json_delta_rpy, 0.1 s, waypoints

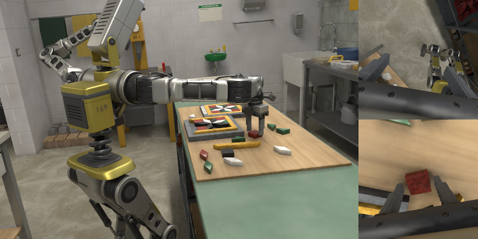R 458 -411 900, 0 0 -100, -32 -95 0, 60. L 281 339 1179, 0 0 -100, 0 -100 0, 110. Base. Camera -665 -974 1368, 71 63 -31, 64 -76 -8

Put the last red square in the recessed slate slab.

{"right": {"position": {"x": 0.0, "y": -0.2, "z": 2.0}, "grip": 0.30}, "left": {"position": {"x": 0.5, "y": -0.1, "z": 0.0}}, "base": {"forward": -0.2, "left": -0.1, "turn_left": 0.0}}
